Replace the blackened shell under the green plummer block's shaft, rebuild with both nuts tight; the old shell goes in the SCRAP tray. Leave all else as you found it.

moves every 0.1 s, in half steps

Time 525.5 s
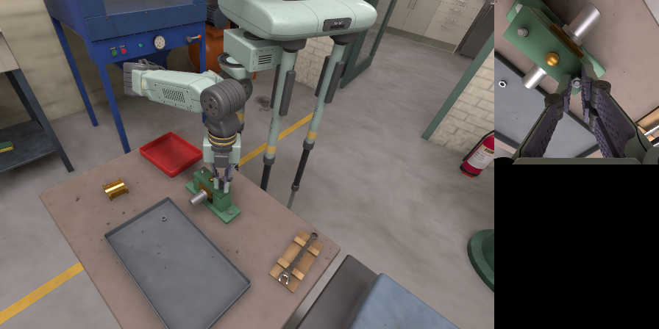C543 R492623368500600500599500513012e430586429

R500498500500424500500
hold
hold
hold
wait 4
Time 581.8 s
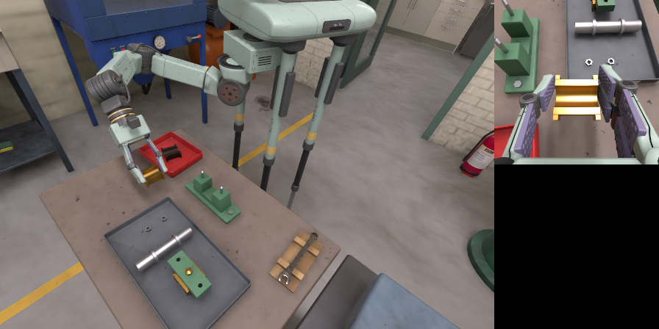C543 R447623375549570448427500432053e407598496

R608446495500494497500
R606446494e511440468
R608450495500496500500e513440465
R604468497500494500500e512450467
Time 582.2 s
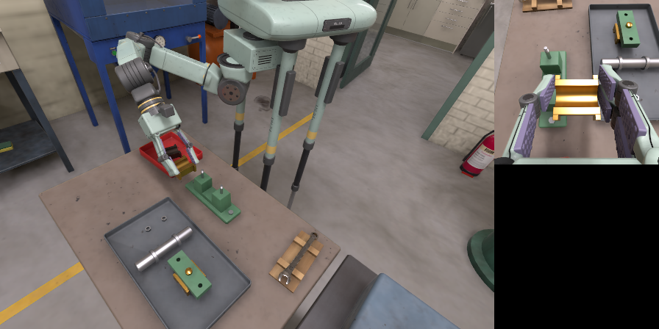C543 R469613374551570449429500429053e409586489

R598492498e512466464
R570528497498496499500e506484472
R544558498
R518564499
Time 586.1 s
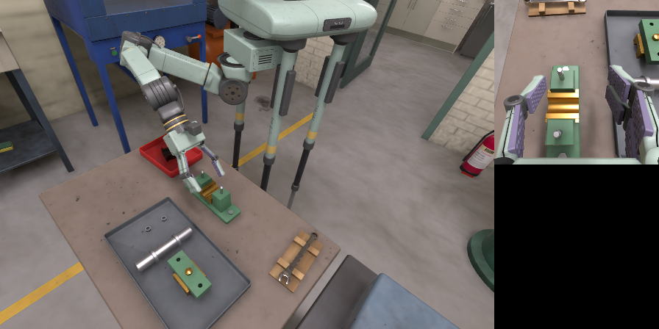C543 R481622367552569450431500427078e409585479

R434512414498502496500
R432518413497502498500
R433518416497502498500
R434518417
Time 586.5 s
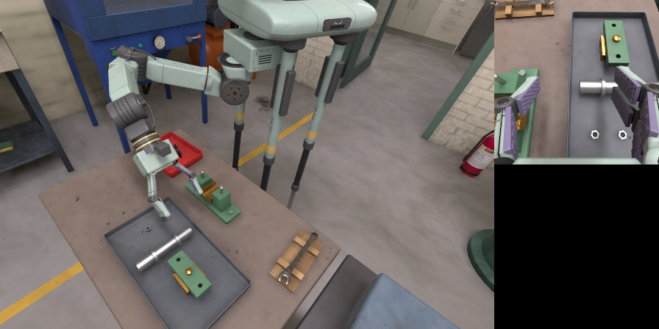C543 R467624350554567449431501428088e409594467

R440518423498502499500
R452514440
R466508458497502500500
R484504481
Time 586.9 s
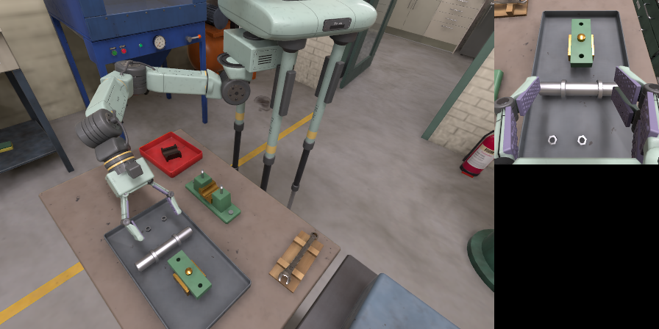C543 R457627337555566448431501428088e410599457

R495502494
hold
hold
R502520497500502500500
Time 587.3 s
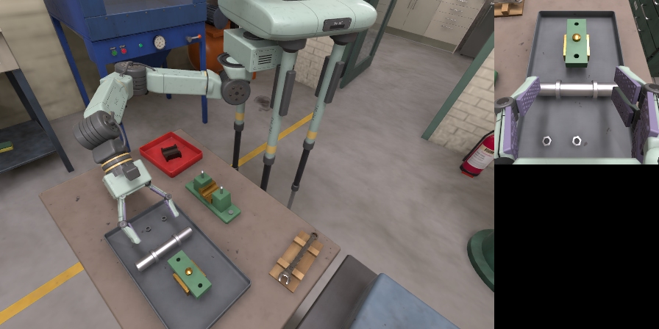C543 R456627336554566448430500428088e410600457

R505540494
R505554496500502500500
R501554498
R500542500
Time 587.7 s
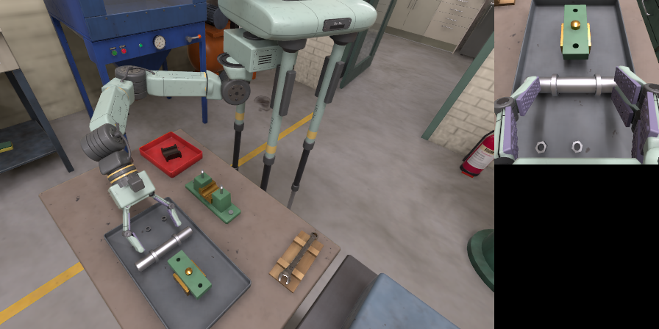C543 R457637335553566447429500429088e410604457

R500532500
R500516500
hold
hold
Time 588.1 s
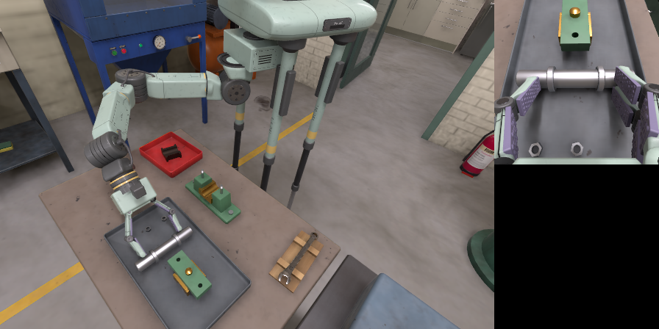C543 R457641335553566447429500429088e409606457

R500500500500500500474
hold
hold
hold
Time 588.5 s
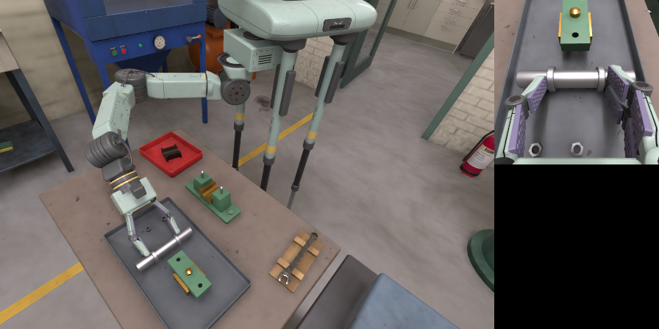C543 R457641335553566447429500429071e409606457

hold
hold
hold
hold
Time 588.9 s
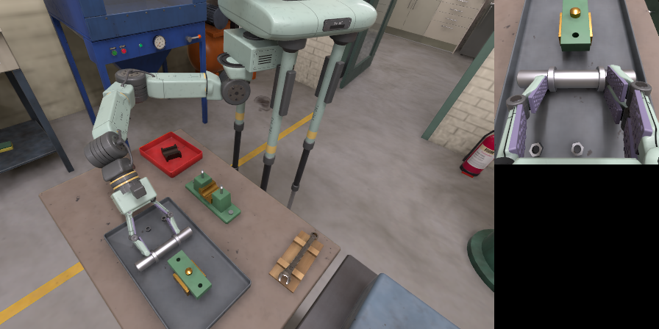C543 R457641335553566447429500429071e409606457

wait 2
R500474500
R500446503
R507418510e503454510
R516410529e501448523
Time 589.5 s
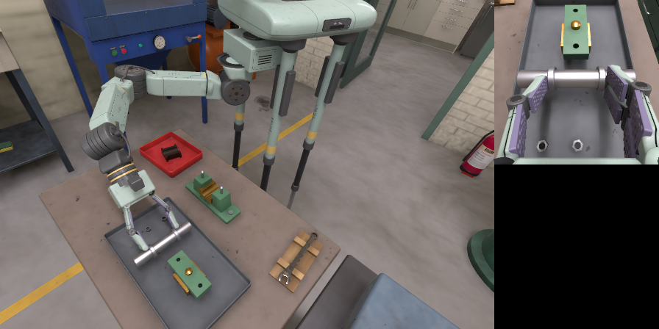C543 R457633336553566447429501429070e410601457

R533424559
R546440586497498498500
R556454603
R558458607500496497500
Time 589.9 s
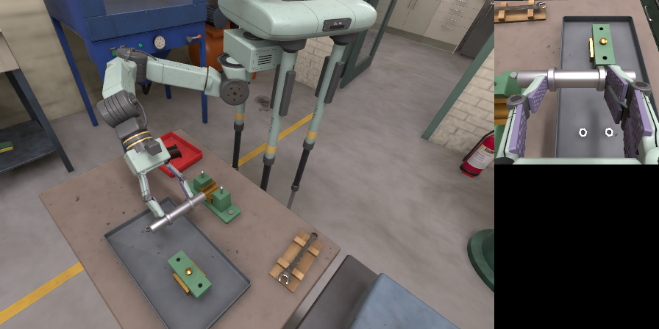C543 R466620352553566447429500429070e408592470

R559460605
R559466603
R551492592498498499500
R541522575
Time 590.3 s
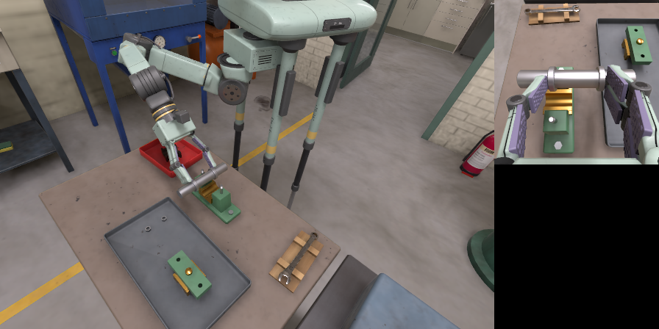C543 R478615372554566448430500428070e409587487

R524540542
R510542517
R500526503
R499508502
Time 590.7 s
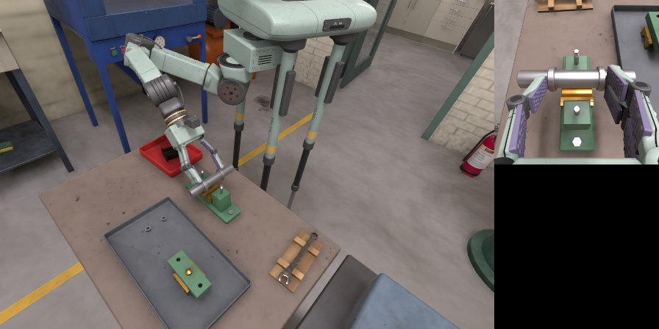C543 R481624378554566448431500428070e408589491

hold
hold
R499506502
R499516502498498499500
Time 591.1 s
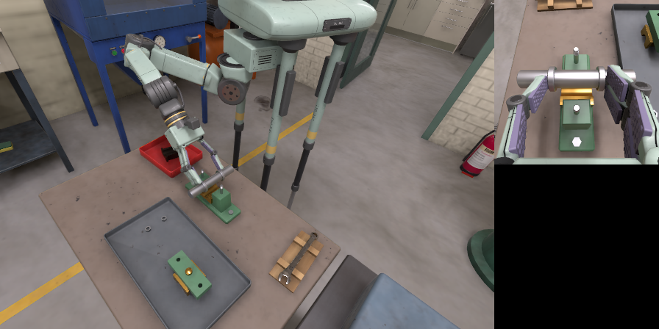C543 R481624378554566448431500428070e408589491

R499520502
R499520502
R499522502
R500524503e499504504
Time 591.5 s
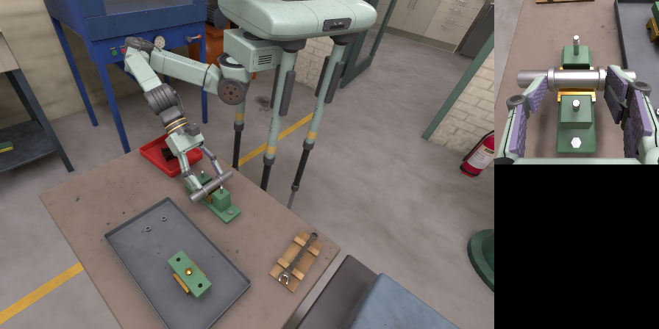C543 R481630378555566448431500427070e408592491

R500520503
R499514502
R500504500
R500500500500500497500
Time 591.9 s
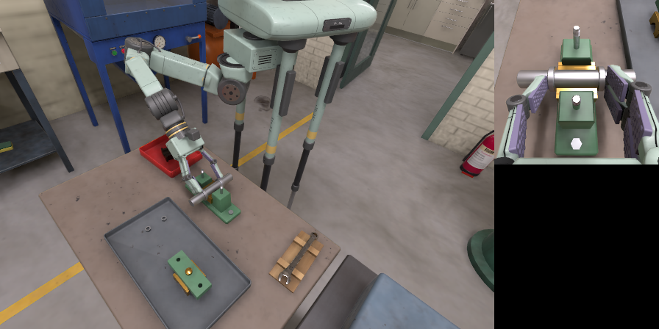C543 R481633378555566448431500427070e407592491

hold
hold
R500502500500500500515
hold
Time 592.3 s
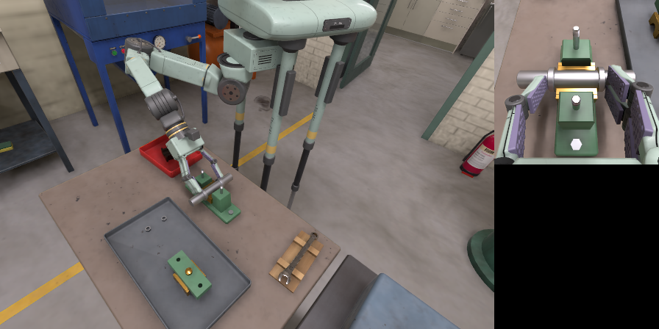C543 R481633378555565448431500427075e407593491

hold
hold
hold
hold
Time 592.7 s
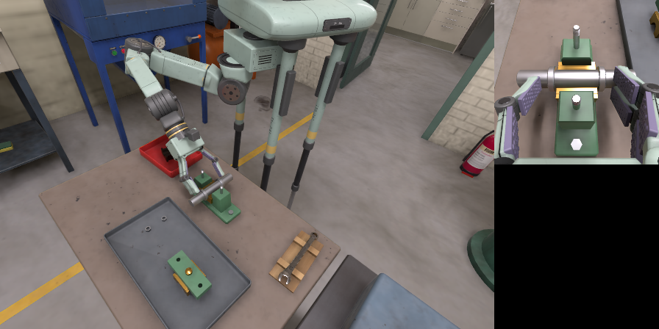C543 R481634378555565448431500427086e407593491

hold
hold
R500476500
R500452500
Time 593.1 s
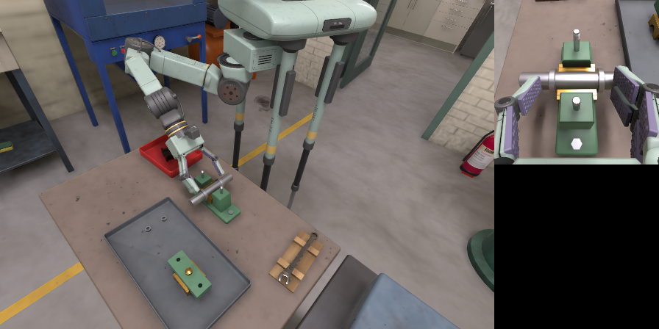C543 R481630378555565448431500427086e407593491

R499432494
R499430484500500500486
R496444455
R493466425500500500500
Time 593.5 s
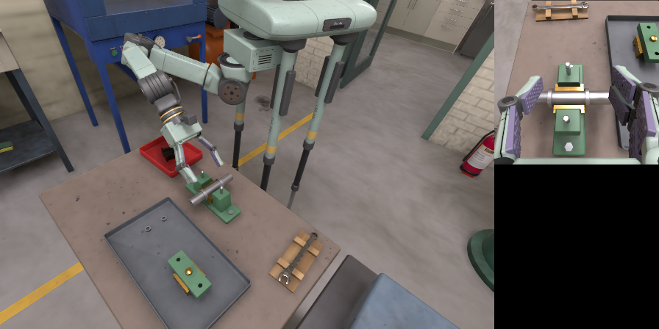C543 R480618372555565448431500427078e408588487

R488498404502502501500
R487520393
R487532389
R487534389
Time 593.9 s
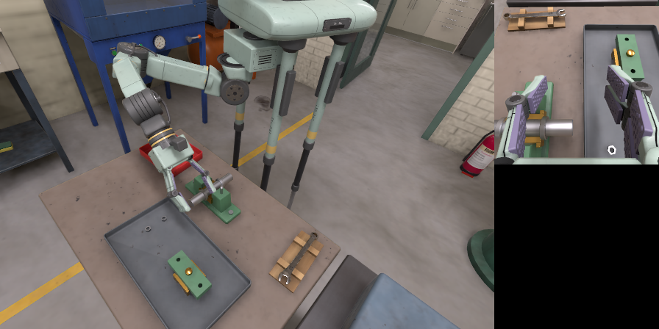C543 R478621353555566449431501428072e410589468

R486534391
R486534391
R487532393499504502500
R488530402
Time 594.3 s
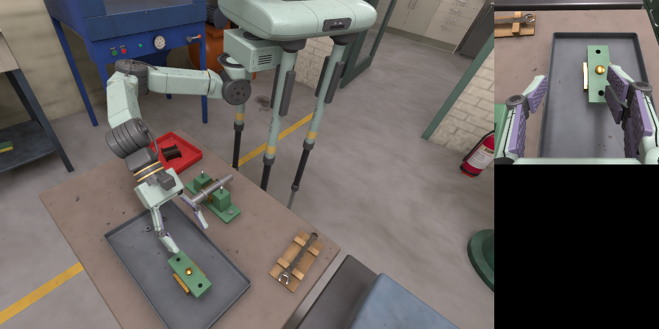C543 R475628328554566448431501428072e415594448

R490524423500502503500
R494518448
R495510474
hold
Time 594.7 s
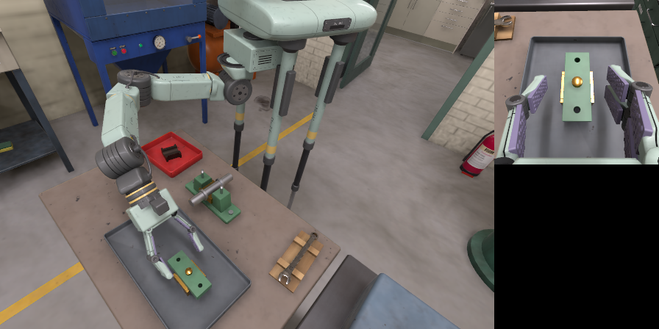C543 R474631319554567449430501428072e419598438

R498500499
hold
R500504500
R500518500
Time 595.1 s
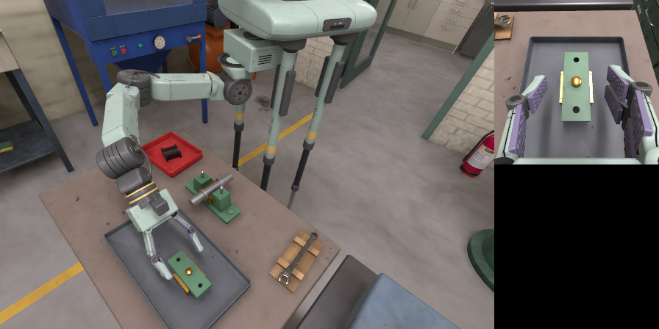C543 R474631319553567448430500428072e419598438

R499536502
R502544501500502500500
R500542500
R500534500
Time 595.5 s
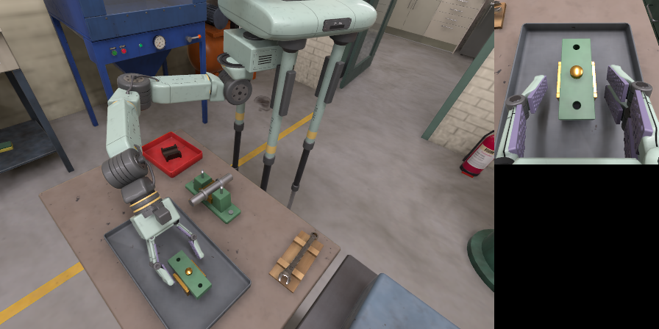C543 R474640319553567448430500429072e418601438

R499526502
hold
R500506500
hold
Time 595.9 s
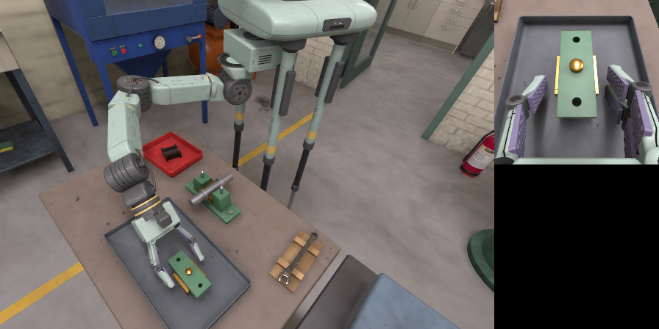C543 R474642319553567448430500429072e418603438

R500500500500500500472
hold
hold
hold
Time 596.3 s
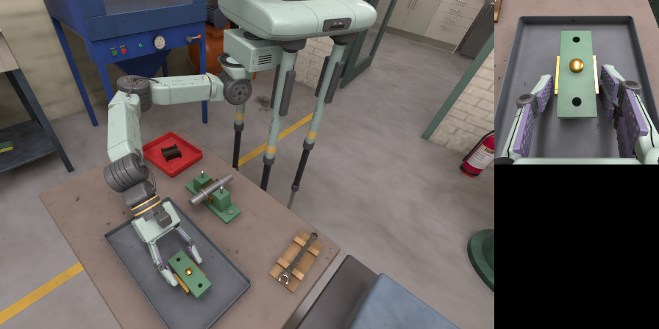C543 R474642319553567448430500429053e418603439

hold
hold
hold
hold
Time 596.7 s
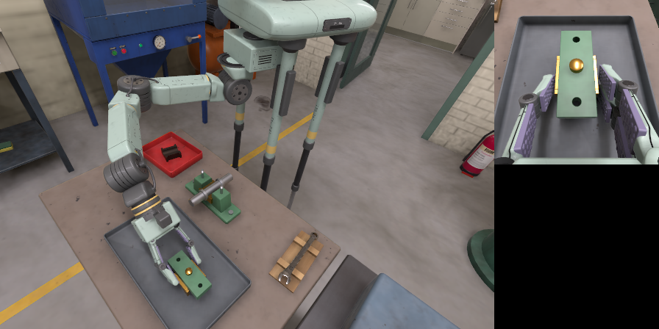C543 R474642319553567448430500429053e418603439

hold
hold
R500476500
R502448501
R502420511
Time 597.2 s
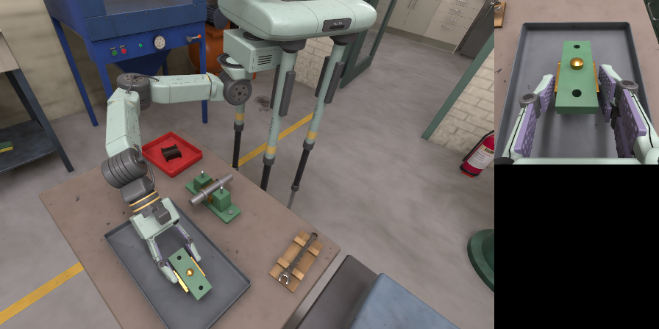C543 R474637319553568449430501429053e419601438

R505414531
R505424564497500498500e479452559
R510440594497498498500
R511448613
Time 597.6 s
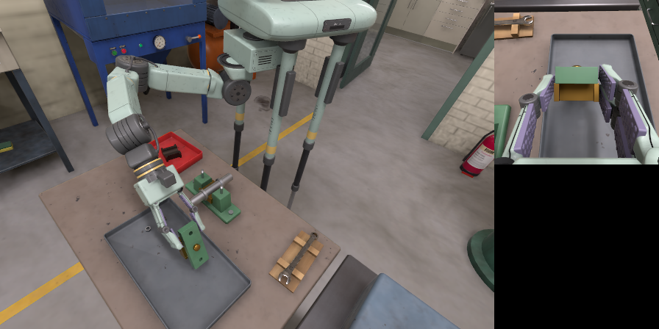C543 R475625331553567448430500429052e415591449

R511452620
R512458618
R512462618500496497500
R513462621
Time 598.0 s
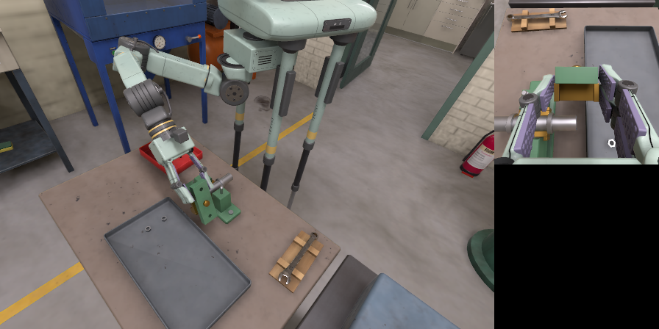C543 R478616358553567449431500428052e411585470

R513468617
R511494600
R509524579
R508542550
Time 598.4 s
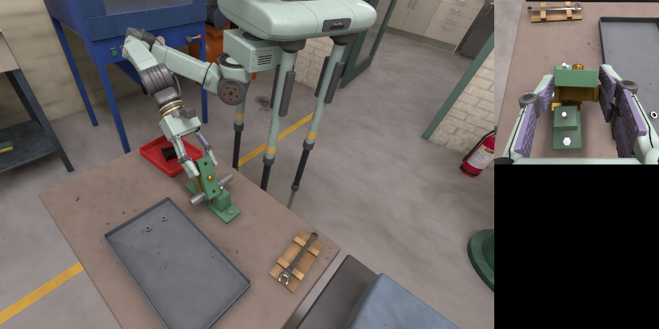C543 R478616376551566444428497431053e410584490

R516550532
R519538511
R518518506505488496500
hold
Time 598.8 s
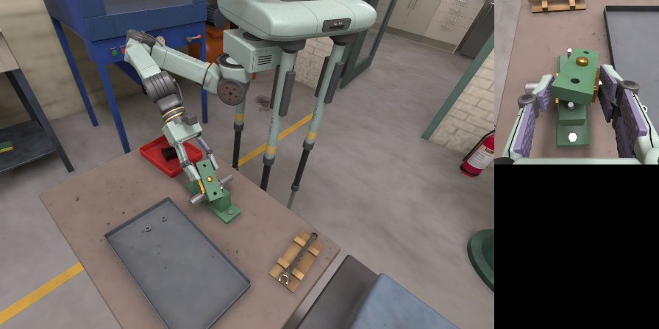C543 R479622378552566446428498430055e409587493

hold
R513506499501494498500
R507500498500496497500
R504498495498500499500
R502496494498502499500
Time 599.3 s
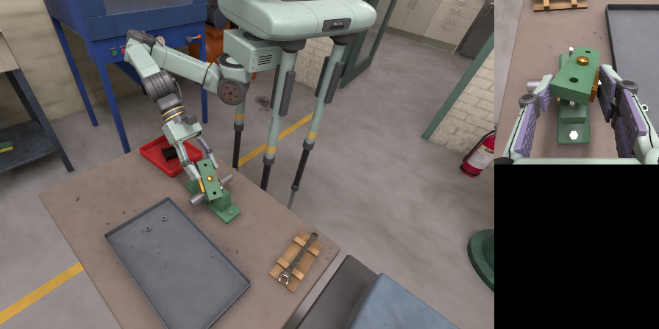C543 R479622378552567447429499430053e409587493

R501496496
hold
hold
R500500497491500498500
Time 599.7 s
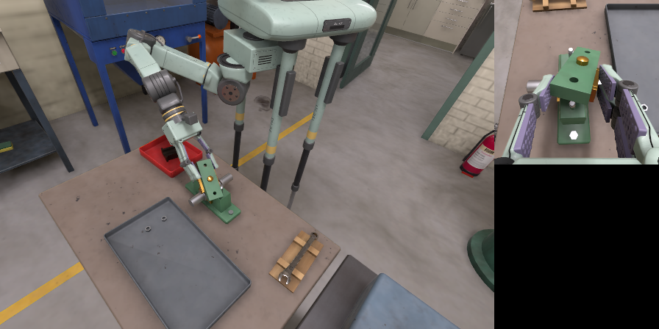C543 R479621378551567447429499430053e409586493

R498502499485500497500
R497504500484500495500
R499504502484500495500
R499504502486500495500
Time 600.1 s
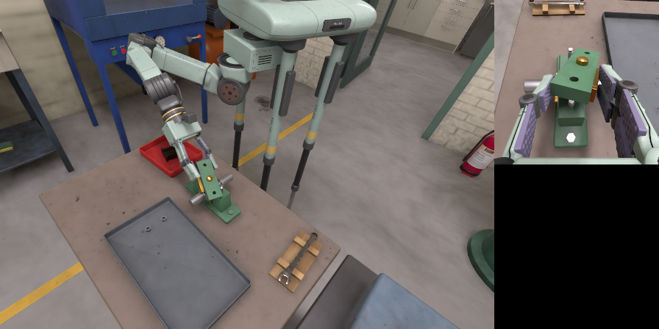C543 R478622379553561441429493430053e408591497

R499504502486500495500
R499504502486500495500
R499504502486500495500
R500504500488500496500
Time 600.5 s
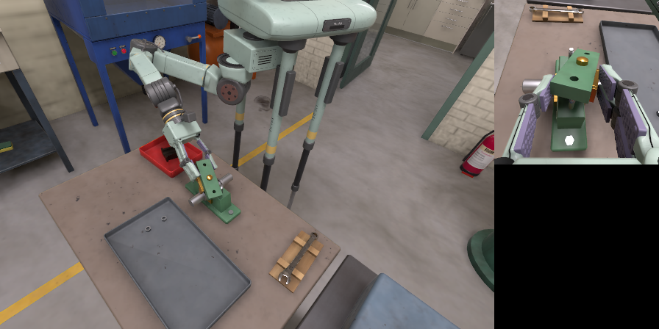C543 R478623380554554436429489431053e408597502

R500504500488500496500
R500506500488500496500
R500506500488502496500
R500506500488502496500
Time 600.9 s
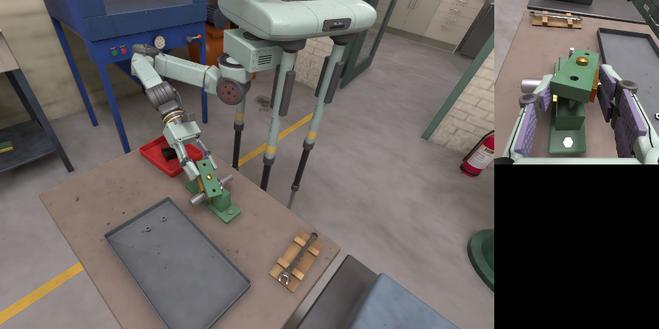C543 R478624381555548432429485432053e408603505

R498506499491502496500
R498506499491500496500
R500506497491500496500
R501504498
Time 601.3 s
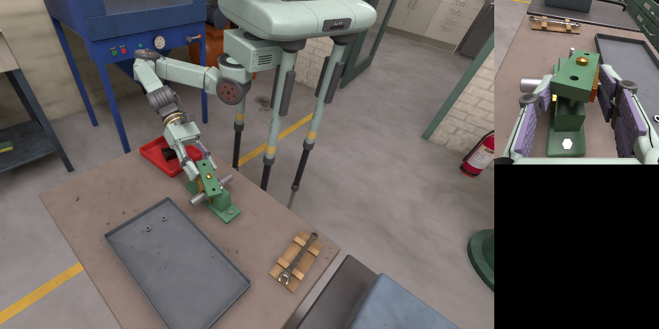C543 R477625381556542429428482433053e408609508

hold
R501502496
hold
R501506496498502499517
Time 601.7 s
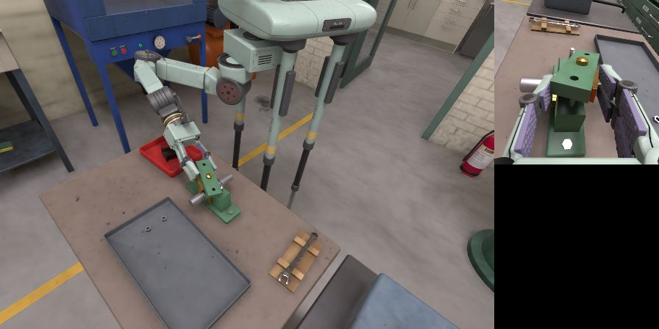C543 R477625381556541428428481433053e408609508

R501504496
hold
hold
R500500500
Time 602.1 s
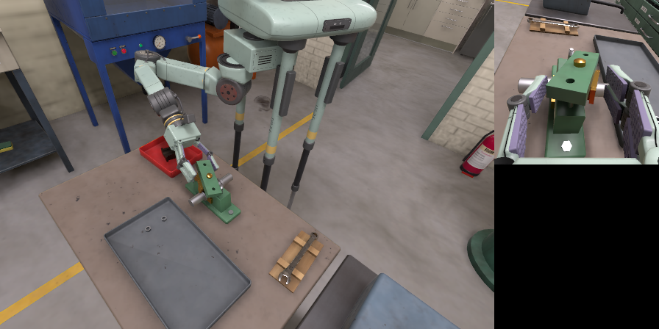C543 R478625381556541428428481434070e408609508

hold
hold
R507486498502500501508
R514472495505502506500
R516472492515510521500e509390472
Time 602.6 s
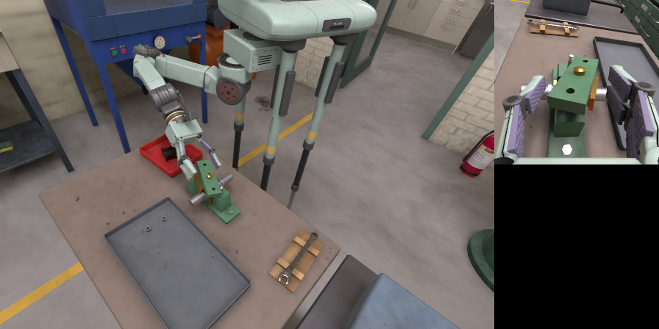C543 R479622380555543428427481434076e408604507

R514478488526518536500e517364450
R512486487534522545500e523368425
R509492484540526547500e527388396
R506494485542528544500e531412377
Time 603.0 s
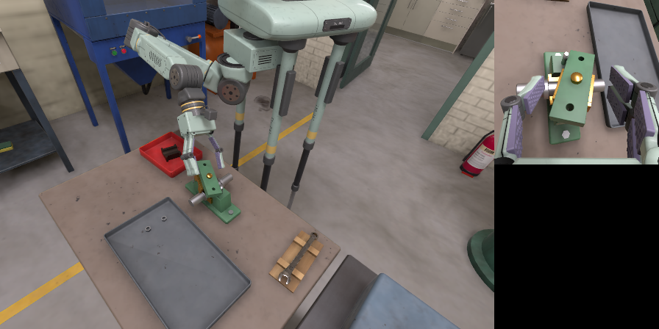C543 R481619378524574437424474440078e412578492

R506494485546530542500e540428358
R508494486550530537500e548446347
R509492487554530535500e556464340
R510494490556532532500e564484339
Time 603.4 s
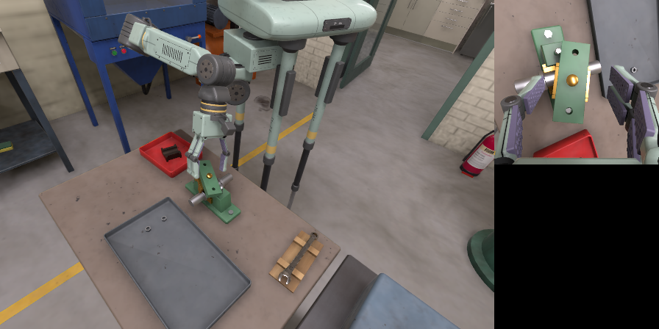C543 R483617375492594466419474447078e421567462

R510496493557532527484e568508347
R509500494552528521500e562526365
R506504495543522516500e552524402
R502506497526514509500e534512448
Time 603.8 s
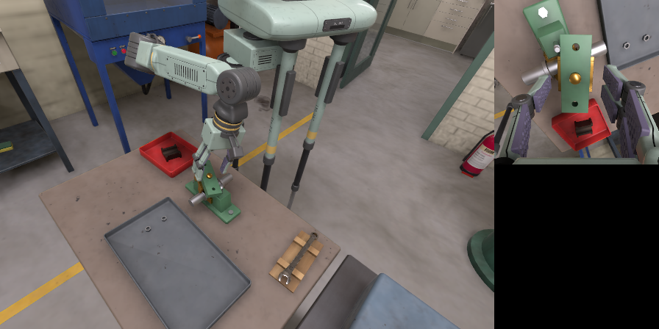C543 R485617373475597501413478455062e433570435

hold
hold
hold
hold
hold
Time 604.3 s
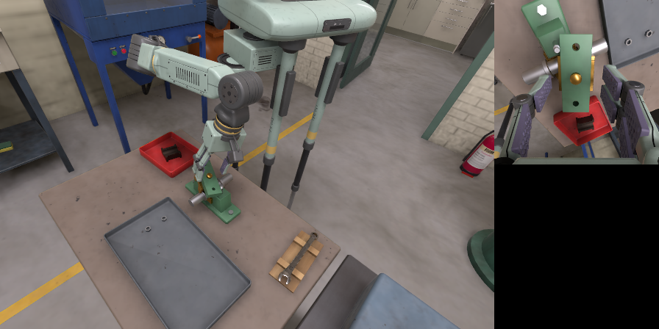C543 R485617373475597503413479456062e435570433

R497512500
R493524502
R492530504502500501500
R493526502
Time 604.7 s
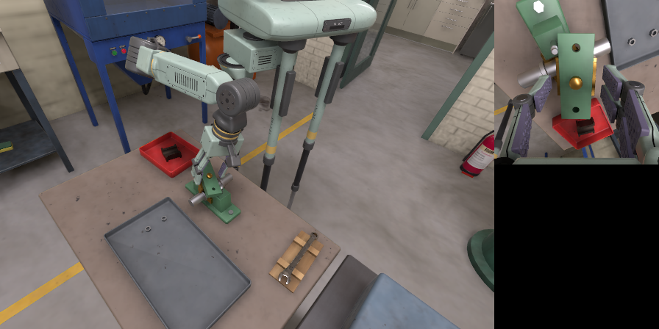C543 R483622374474597504413479456062e434572433

R497514500
hold
hold
R500500500500500500466
hold
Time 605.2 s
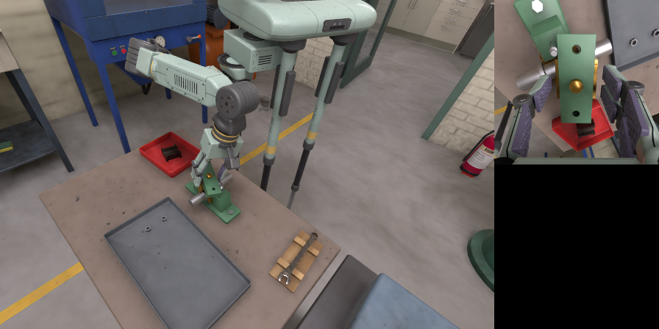C543 R483623374474597504413479456060e433572433

hold
hold
hold
hold
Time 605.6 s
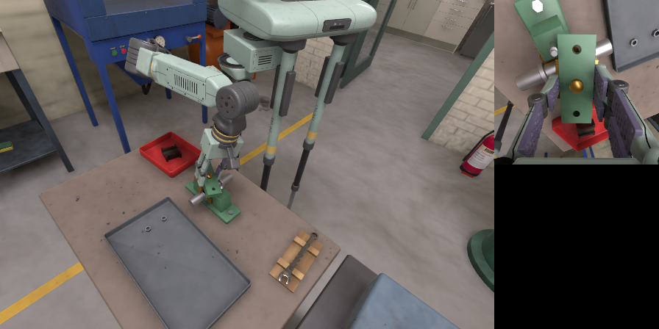C543 R483623374474597504413479456040e433573433

hold
hold
hold
hold
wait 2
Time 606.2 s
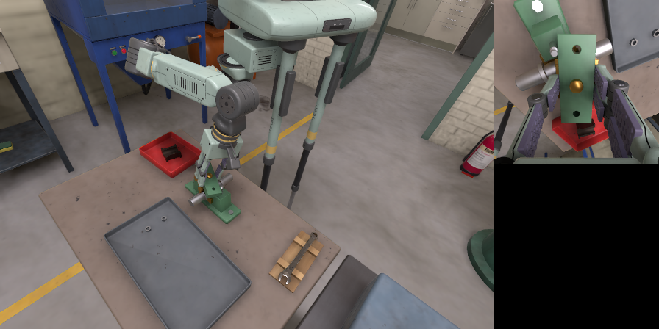C543 R483623374474597504413479456039e433573433

R497492500496502492500
R493486500493502485500
R493482500489502477500
R498482499489502472500
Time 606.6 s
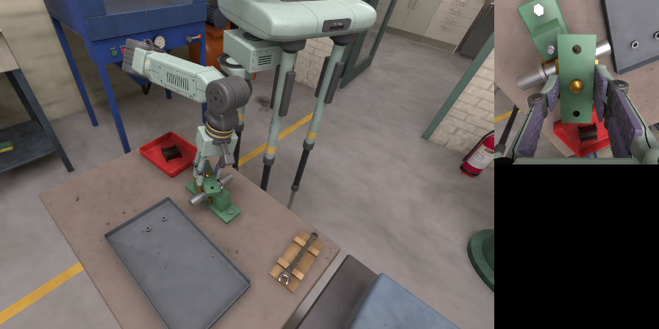C543 R482622374484599500411485457039e429575437

R501478498487500471500
R501482498487496471500
R503486502491484478500
R505492504496472489500
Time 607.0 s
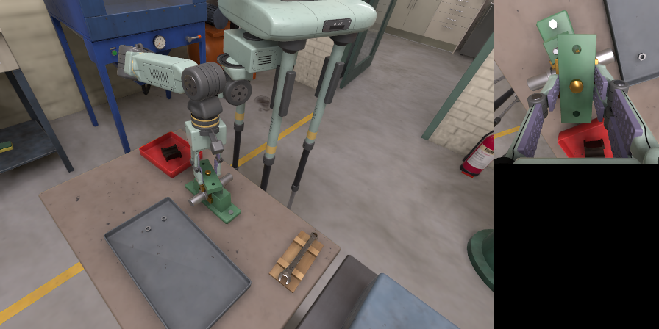C543 R482620374504600491411499454039e421582443

R509494504498464496500
R509496504500462500500
R508494506500464500500
R505494506500468500500
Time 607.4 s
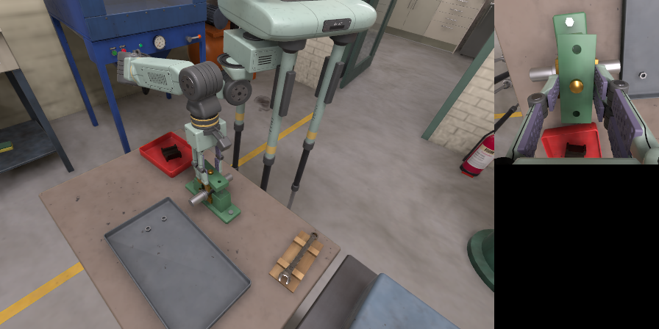C543 R484620374507599492426500433039e421585442

R504494505500480500500
hold
hold
R500500500498502499500
